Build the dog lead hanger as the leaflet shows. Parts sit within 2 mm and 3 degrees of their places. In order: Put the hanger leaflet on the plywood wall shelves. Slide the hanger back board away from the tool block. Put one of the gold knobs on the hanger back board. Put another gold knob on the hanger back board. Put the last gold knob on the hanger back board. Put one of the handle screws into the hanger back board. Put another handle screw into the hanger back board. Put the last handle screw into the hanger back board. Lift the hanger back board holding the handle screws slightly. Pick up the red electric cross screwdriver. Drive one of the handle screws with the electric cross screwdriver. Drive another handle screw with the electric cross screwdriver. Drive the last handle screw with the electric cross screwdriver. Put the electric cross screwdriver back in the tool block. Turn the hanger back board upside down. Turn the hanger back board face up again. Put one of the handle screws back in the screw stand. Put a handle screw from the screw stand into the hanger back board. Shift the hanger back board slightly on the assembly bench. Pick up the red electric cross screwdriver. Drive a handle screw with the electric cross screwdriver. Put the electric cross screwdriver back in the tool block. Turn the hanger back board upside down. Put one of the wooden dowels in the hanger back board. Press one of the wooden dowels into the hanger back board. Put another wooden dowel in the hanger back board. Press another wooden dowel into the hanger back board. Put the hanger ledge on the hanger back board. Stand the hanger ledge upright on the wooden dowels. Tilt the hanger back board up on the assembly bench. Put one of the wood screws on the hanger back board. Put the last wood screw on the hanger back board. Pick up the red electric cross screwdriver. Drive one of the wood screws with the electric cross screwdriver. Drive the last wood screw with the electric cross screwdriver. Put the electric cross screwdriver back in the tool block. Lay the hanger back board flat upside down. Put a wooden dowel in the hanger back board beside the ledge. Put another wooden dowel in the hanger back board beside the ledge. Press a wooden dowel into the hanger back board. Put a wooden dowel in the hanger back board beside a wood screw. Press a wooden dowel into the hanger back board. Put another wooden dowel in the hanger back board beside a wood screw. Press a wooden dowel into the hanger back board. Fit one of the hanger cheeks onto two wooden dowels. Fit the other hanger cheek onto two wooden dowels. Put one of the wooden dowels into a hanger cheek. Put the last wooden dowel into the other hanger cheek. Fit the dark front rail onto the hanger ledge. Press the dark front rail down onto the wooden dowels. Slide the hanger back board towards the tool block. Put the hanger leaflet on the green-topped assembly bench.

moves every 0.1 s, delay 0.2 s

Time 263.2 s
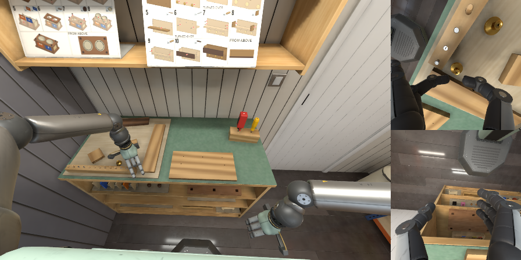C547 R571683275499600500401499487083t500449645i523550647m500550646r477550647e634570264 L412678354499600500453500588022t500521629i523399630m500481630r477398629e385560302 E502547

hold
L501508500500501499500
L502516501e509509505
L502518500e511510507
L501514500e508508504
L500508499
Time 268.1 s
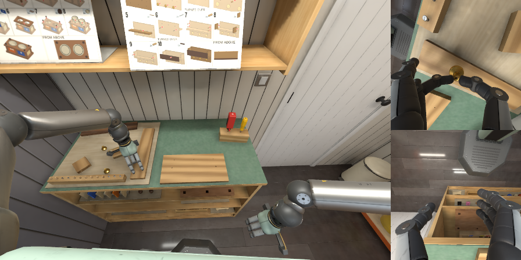C547 R572683276500600500401500487083t500449645i523550647m500550646r477550647e639571265 L414674356501600500454500589008t500514629i523422645m500489631r477420645e391558308 E502547

B519484461
B509493481
R495497495
hold
hold
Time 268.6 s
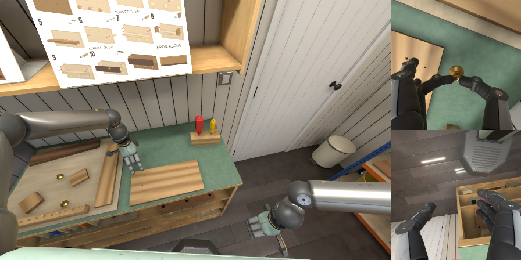C547 R570683273499600500401499487083t500449645i523550647m500550646r477550647e632570262 L411673353499600499454500589008t500514629i523422645m500489631r477420645e382557299 E502547

hold
L504500503500500500500
hold
hold
R499499497
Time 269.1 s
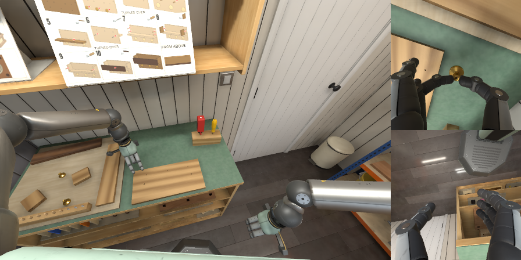C547 R571683275500600500401500487083t500449645i523550647m500550646r477550647e635571265 L413674355500600500454500589008t500514629i523422645m500489631r477420645e386557302 E502547

hold
hold
L505500500500497500500
L512500501500493500500
L519500502500489500500
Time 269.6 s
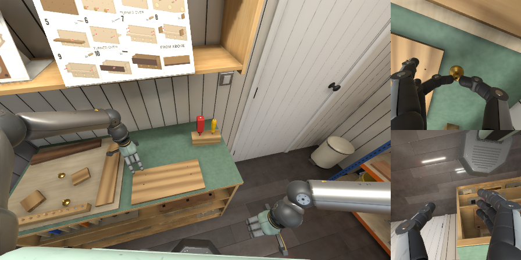C547 R571683275500600500401500487083t500449645i523550647m500550646r477550647e634571265 L413673355500600500454500589008t500514629i523422645m500489631r477420645e385557301 E502547

L524501503500485500500
R500499499 L527501503500483500500
L529501503500482500500
L529501504500482500500
L528502503500481500500
